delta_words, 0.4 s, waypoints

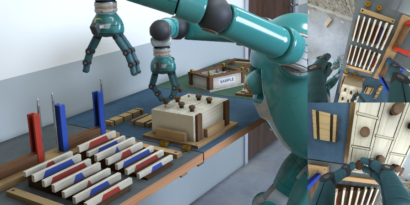R 19 458 1703, 3 100 -2, 92 -3 -39, 11, tips 0 -15 144, 12 11 146, -12 15 146. L -128 270 1328, 1 100 0, -92 1 39, 126, tips 0 75 145, 12 -74 147, -12 -74 147. Base. Camera 598, -1 27 96, 100 5 0

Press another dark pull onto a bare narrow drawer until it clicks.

R down 9 close 11t500510496i500492497m500492497
